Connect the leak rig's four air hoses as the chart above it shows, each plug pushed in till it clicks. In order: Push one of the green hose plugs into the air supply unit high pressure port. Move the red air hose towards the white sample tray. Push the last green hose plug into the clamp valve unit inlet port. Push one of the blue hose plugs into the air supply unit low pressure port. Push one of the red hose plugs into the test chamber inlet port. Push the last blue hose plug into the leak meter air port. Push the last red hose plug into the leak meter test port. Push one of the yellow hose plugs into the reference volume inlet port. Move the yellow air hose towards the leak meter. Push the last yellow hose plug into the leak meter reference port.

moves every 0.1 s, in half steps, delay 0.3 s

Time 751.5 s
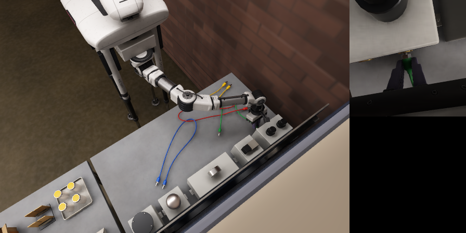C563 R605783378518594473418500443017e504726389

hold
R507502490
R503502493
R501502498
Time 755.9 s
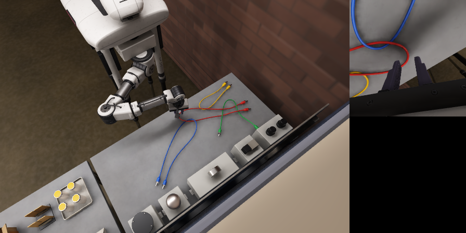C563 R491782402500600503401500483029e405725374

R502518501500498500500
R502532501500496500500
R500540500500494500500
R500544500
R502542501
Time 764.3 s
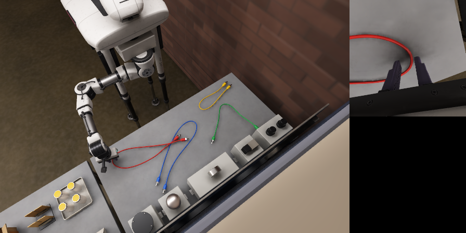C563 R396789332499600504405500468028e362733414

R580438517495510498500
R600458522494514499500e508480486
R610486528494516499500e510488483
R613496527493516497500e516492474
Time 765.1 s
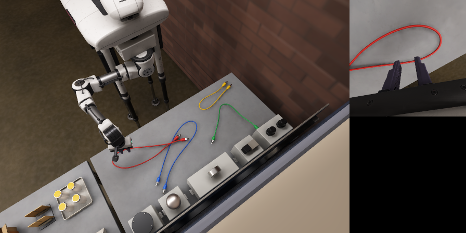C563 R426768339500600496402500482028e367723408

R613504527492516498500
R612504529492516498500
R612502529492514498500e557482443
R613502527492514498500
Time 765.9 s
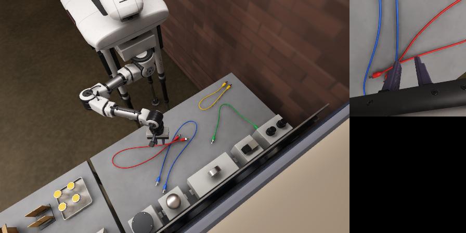C563 R472769351499599484400500503028e388717385

R612502529491514500500
R610504528493516501500
R610504528493516501500
R612502529493514501500e626486474
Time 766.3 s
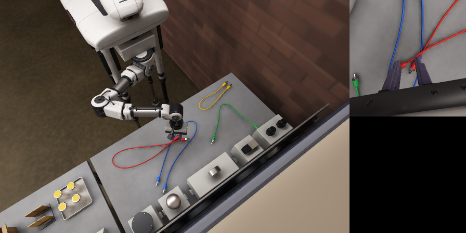C563 R492770356497598480401499513028e403713377

R612502529491514500500e628486484
R610504528490516502500e627488492
R609512526492516503500e628500499
R606520522492514503500e625508507
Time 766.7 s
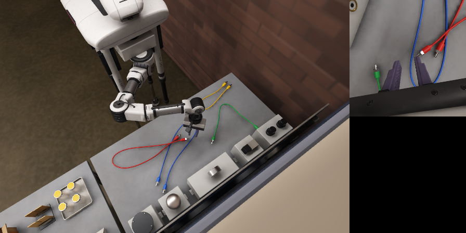C563 R517771363493596475403499525028e435710368

R586534513493512501500
R562546504496508500500
R533546495498504499500
R512534492498502499500
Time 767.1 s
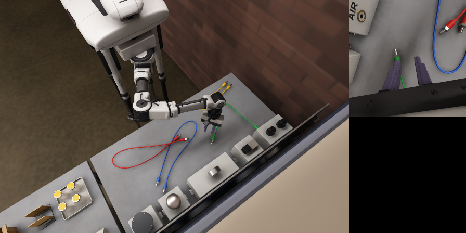C563 R539773368488595470407499536028e460711369

R500518496
R499506497
hold
hold
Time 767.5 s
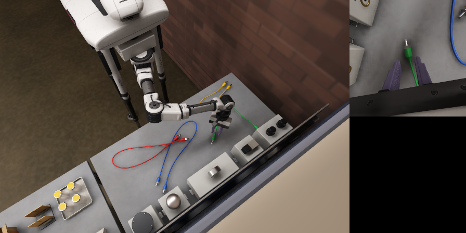C563 R545781368486594469408499539028e465716369

R495512496
R493526492500498500500
R491542487e491512496
R491548485
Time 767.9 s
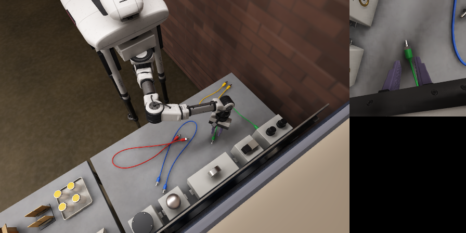C563 R545782367487594469408500539028e464716369

R491544485
R494534489
R497518492
R499506497
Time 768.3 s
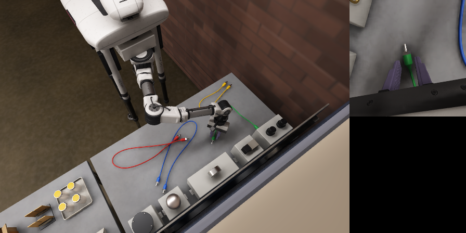C563 R543791365487594469408500538028e463720368

hold
R500500500500500500472
R500500500
hold
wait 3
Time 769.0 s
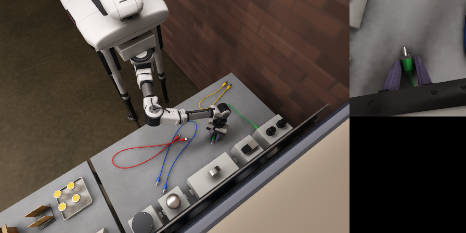C563 R543794364487594469408500538028e463721368

hold
hold
R501486503
R502470505
R507442510500496500500
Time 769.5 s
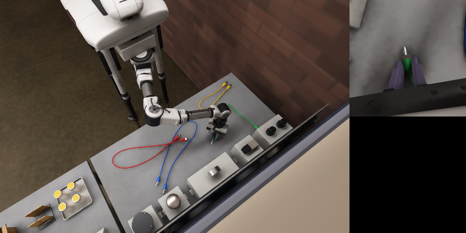C563 R543794364487594469408500538016e463721368

R514422513500490500500e503458508
R527422512500476500500e508456510
R539438511500462500500e513466510
R549464509500448500500
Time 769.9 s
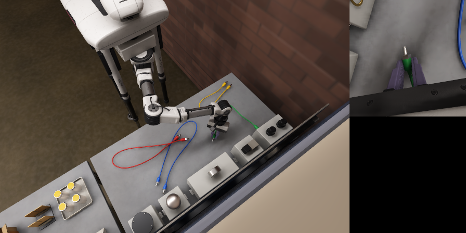C563 R544783365488594468406500535016e463716369

R553484509500442500500
R554494507500438500500
R555496505500438500500e506504501
R555500505501438498500e511508501
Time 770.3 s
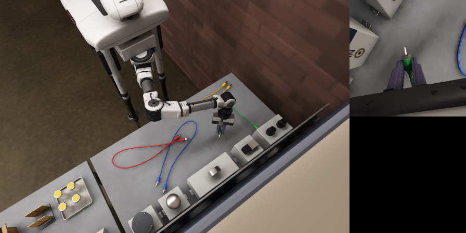C563 R553775368499594466400500503016e465713370

R556508503501440498500e509514500
R553528496500450500500e513526500
R546542486498460499500e518532499
R532544484500478500500e513530500
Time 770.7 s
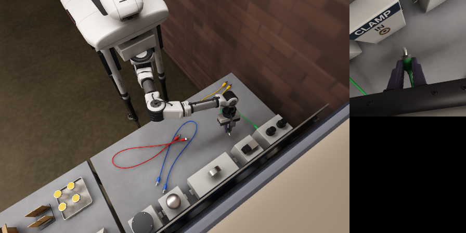C563 R564775369513594469408500460016e468715370

R517534486501490498500
R508518493
R502506496
hold
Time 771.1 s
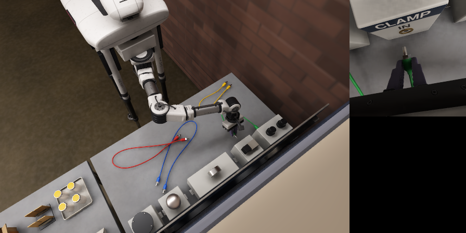C563 R572783366519594472417500444016e471720371

hold
R498500490
R498500481
R499500473
R502500472
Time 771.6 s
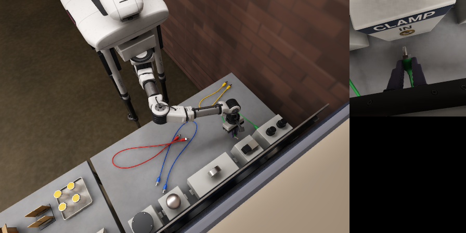C563 R572783366519594472417500444016e471721370

R507500475501500503500
R509500480
R512500483500500500500
R508500486
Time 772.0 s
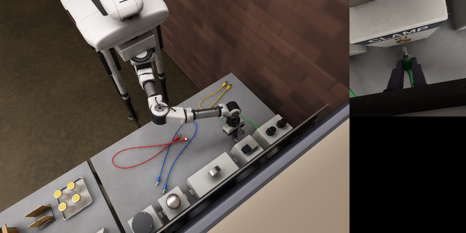C563 R572784360519594472417500444016e471722370

R505500489
hold
hold
hold
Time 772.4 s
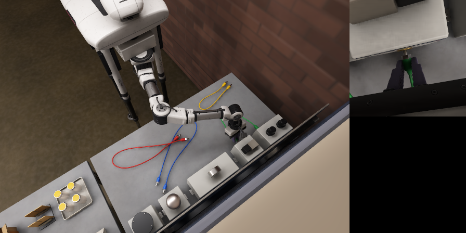C563 R574783358519595473417500444016e472723371

R504500491
R509500484
R511500481e509496504
R513502477
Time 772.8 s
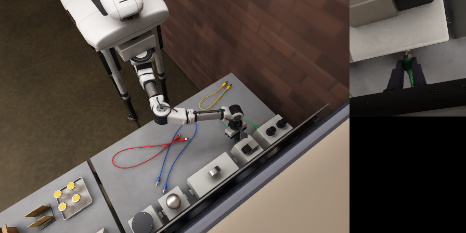C563 R574783357519594473418500443016e473723371

R512502479
hold
R505502489
R502502495
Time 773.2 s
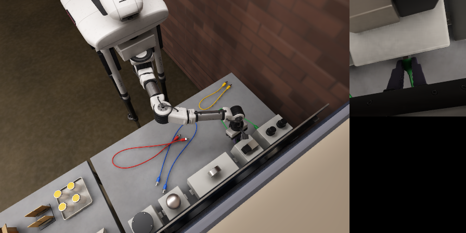C563 R575783356518595474417500444016e474723371

R499502497
R497500501
R497500503
hold
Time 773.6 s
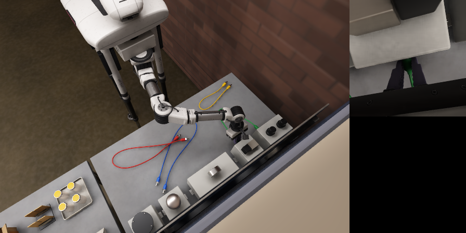C563 R575783356518595473417500444016e474723371

hold
R497500501500500500512
hold
hold
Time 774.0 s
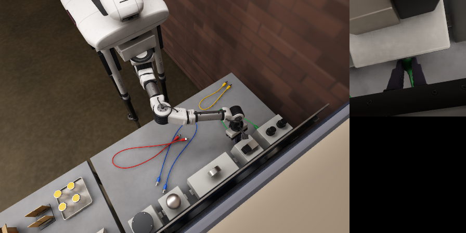C563 R575783356519594473418500443016e473723371

hold
hold
hold
R499498502
R498488504
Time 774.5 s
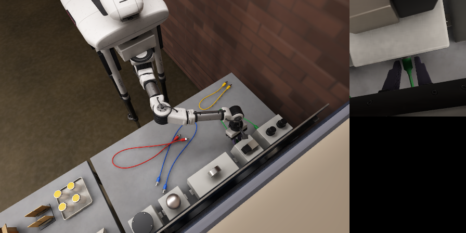C563 R575783356519594473418500443028e473723371

R494474508
R486452511
R476436513500504500500e478460499
R458438501498510499500e462456496
R439454485496514498500e444462492
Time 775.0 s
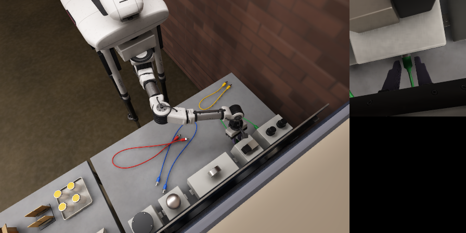C563 R574780357519594472417500444028e471720371

R417478464496520498500
R404494450495524498500
R397506442495528498500e415492489
R397506442493528497500e412488495
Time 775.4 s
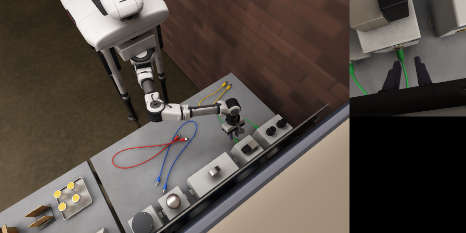C563 R564769356518593469414500450028e461713369

R396506444492528498500e417490499
R396506444494528499500e420494503
R395508441494528499500e422496506
R395506441492528498500e423496509
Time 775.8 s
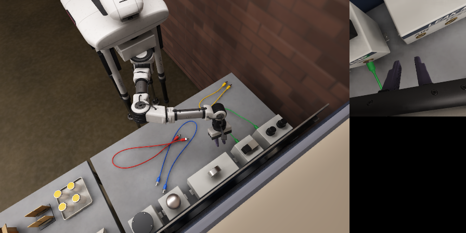C563 R544769344514591462406501467028e443711368

R396506444491526500500e429496511
R396506444493528501500e430498514
R396508444493528501500e435498517
R394506443493528501500e439496518
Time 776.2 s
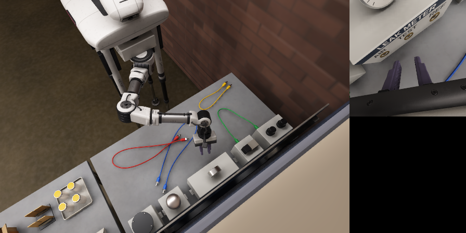C563 R522771332507589455401500486028e427711369

R394506443491528500500e441498519
R396508444491528500500e445500519
R400514441493526501500e455504517
R405522439494524504500e463508514
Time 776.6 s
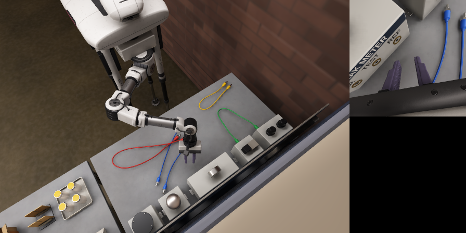C563 R501772321497587450400500505028e414710373

R419534441495520502500e473520507
R438542448495514502500e484524501
R464540464
R482528476
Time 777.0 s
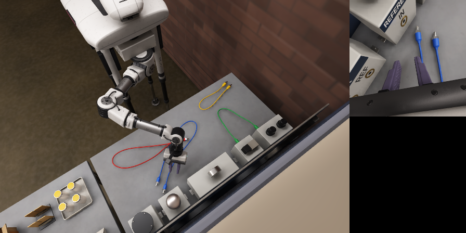C563 R481776308487584447403500523028e406712375

R496514489500500500500
hold
hold
hold
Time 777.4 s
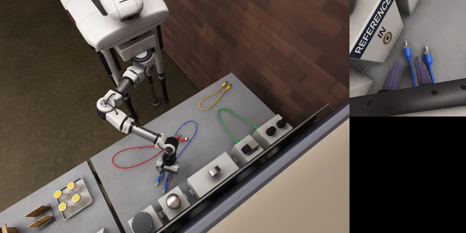C563 R474783301484583447404500528028e405716375

hold
R496512494
R495524487
R493536477
R492540474
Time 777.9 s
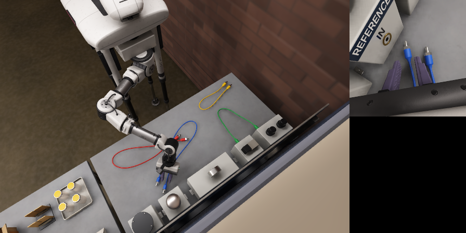C563 R474783301484583447404500528028e405716375

R493538477
R495530482e507516494
R496516489e506504496
hold
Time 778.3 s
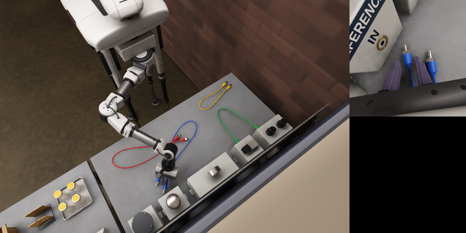C563 R473790296484583447404500528028e406721374

R500500500
hold
R500500500500500500472
hold
hold
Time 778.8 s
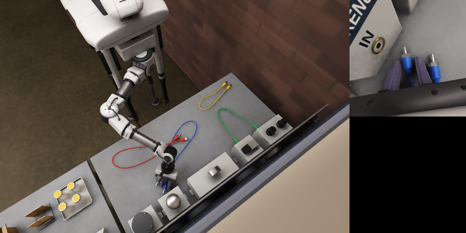C563 R472793295484583447404500528028e407723373

hold
hold
hold
hold
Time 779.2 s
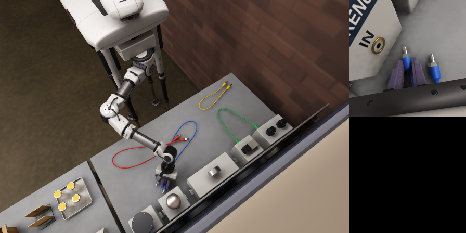C563 R472793295484583447404500528017e407723373

hold
R501488503
R503472508
R510444518500498500500
R520424529e495454511
R538418546500494500500e505446509
R559426558500490500500e513450506
R578444564500486500500e526468496
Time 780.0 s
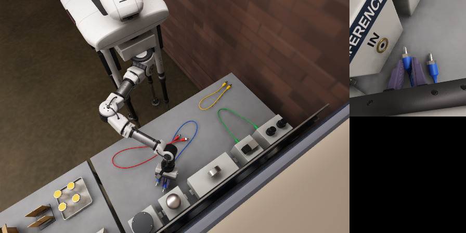C563 R473785297485583446404500527017e406717374

R589462569500486500500e535476492
R595474572500484500500e543480489
R597476571500482500500e550482488
R597480571502482501500e555488486
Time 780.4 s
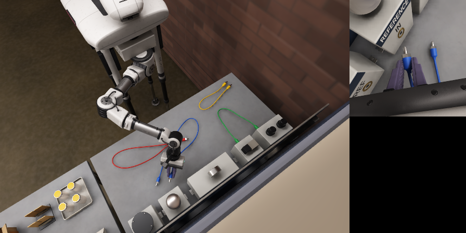C563 R484773307488583445402500521017e408710375

R597480571503484499500e557490486
R596480573501484498500e562486489
R596482573500482500500e564488490
R596486573500482500500e570492490
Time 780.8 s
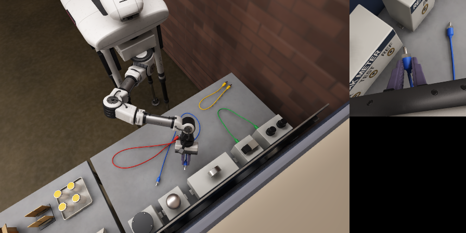C563 R505767324495583444400499508017e421706372

R596488573500482500500e574496492
R596488573500482500500e577496496
R596490573500482500500e584498499
R596492573500484500500e585500502
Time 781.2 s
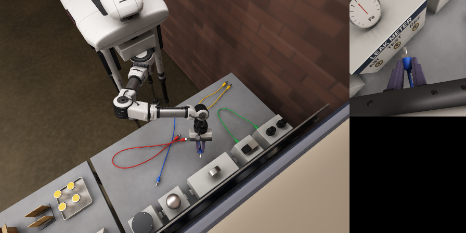C563 R525764339502583444400500496017e435704370

R598496574501482498500e587500507
R598498574501482498500e587500511
R596500573500482500500e588506514
R597504575500482500500e591510517
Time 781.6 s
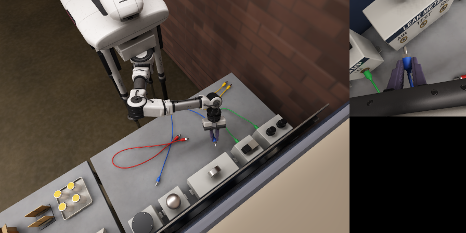C563 R545762354509583445401500484017e453704370

R597508575500482500500e588510523
R596512575500482500500e589514527
R595516572501482498500e587518531
R595520572501482498500e587522536
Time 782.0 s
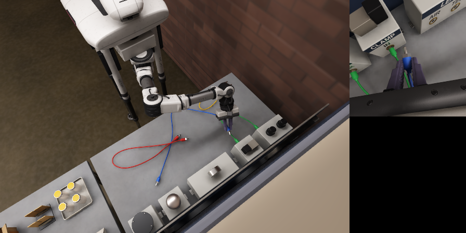C563 R565762369516583447404500471017e471706374

R596520573501482498500e586522542
R596522575500482500500e586522548
R594522574498484499500e581522553
R586522566499484497500e575524552
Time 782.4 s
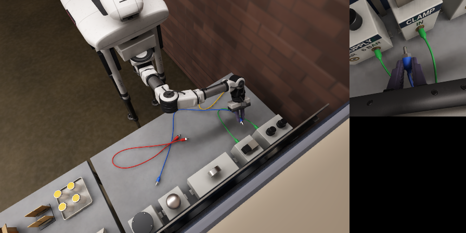C563 R584766384522583449409500460017e489710381

R579524554501486498500e562530546
R570528534501488498500e553530542
R566534519500490500500e545530541
R560540499498492499500e537532535
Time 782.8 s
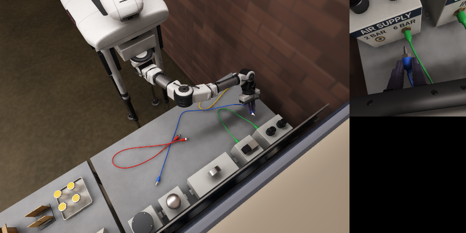C563 R602770399528583452414500450017e504715392

R551544484e531532529
R535538476501498498500
R521528479
R508514486
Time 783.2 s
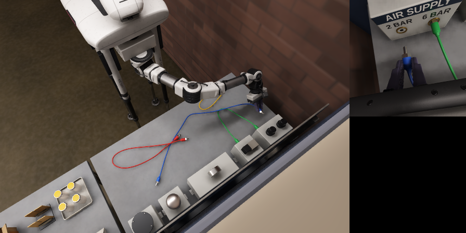C563 R615778402531583454417499444017e513721400

hold
hold
hold
hold
